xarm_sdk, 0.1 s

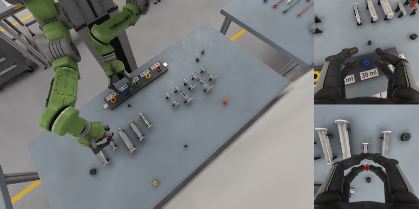R 522 -325 77, 13 0 -99, 0 -100 0, 0, tips 18 -7 142, 18 3 141, -18 11 145, -18 -12 146. L 361 -126 59, 62 -17 -77, -26 -96 1, 40, tips 18 28 146, 18 -28 147, -18 -28 146, -18 28 147. Base. Camera 752 -165 675, -33 18 -93, 62 78 -7
right.set_servo_cartesian([522.2, -325.0, 77.1, -179.8, -7.4, 0.0])
right.set_gripper_position(0)
right.move_thumb(18.4, -7.3, 142.2)
right.move_index(18.4, 3.4, 141.1)
right.move_middle(-18.4, 11.3, 145.3)
right.move_ring(-18.4, -11.6, 145.6)
left.set_servo_cartesian([360.8, -126.0, 59.4, 179.6, -39.9, -15.1])
left.set_gripper_position(267)
left.move_thumb(18.4, 27.7, 146.4)
left.move_index(18.4, -28.0, 146.8)
left.move_middle(-18.4, -27.6, 146.5)
left.move_ring(-18.4, 28.1, 146.7)
base.move(0.0, 0.0, 0.0)

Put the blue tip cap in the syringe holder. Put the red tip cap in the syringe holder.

right.set_servo_cartesian([530.9, -312.4, 77.2, -179.9, -7.4, 0.0])
right.set_gripper_position(42)
right.move_thumb(18.4, -14.3, 145.2)
right.move_index(18.4, 12.5, 145.1)
right.move_middle(-18.4, 8.3, 145.3)
right.move_ring(-18.4, -8.6, 144.6)
left.set_servo_cartesian([376.4, -103.3, 77.9, 179.5, -40.0, -15.0])
left.set_gripper_position(269)
left.move_thumb(18.4, 27.3, 146.4)
left.move_index(18.4, -28.5, 146.7)
left.move_middle(-18.4, -28.0, 146.6)
